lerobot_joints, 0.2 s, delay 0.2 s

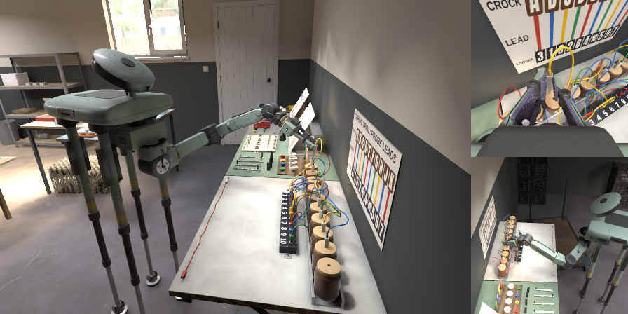R joints -85 95 67 83 -100 -55 8, 828 368 1087, 85 -10 -51, -12 -99 0, 11. Torso joints 601. Base. Camera 1137 -781 1501, -49 79 -38, 86 51 -3
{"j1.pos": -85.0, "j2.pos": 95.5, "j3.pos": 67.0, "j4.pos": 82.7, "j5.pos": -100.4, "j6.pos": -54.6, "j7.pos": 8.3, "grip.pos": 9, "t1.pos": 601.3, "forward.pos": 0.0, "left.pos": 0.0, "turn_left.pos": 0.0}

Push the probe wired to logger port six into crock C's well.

{"j1.pos": -89.3, "j2.pos": 88.9, "j3.pos": 75.2, "j4.pos": 95.8, "j5.pos": -83.5, "j6.pos": -39.7, "j7.pos": -7.3, "grip.pos": 0, "t1.pos": 602.0, "forward.pos": -0.1, "left.pos": 0.0, "turn_left.pos": 0.0}
